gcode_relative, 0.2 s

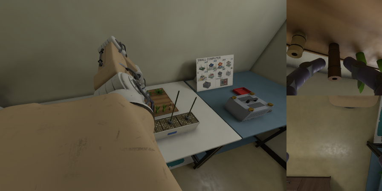R 366 -182 307, 0 0 -100, 0 100 0, 126, tips 0 -74 146, 0 74 147. L 196 559 43, 26 -42 -87, 85 52 0, 25, tips 0 21 146, 0 -20 147. Base. Head 77 40. Camera 38 85 615, 17 74 -65, 97 -23 0

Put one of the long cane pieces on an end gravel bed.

T2 G91 G1 X0.0 Y0.0 Z0.0 A0.0 B0.0 C0.0 S14.9
T2 M100 (thumb) 0.0 -6.2 -0.1
T2 M100 (index) 0.0 4.6 0.3
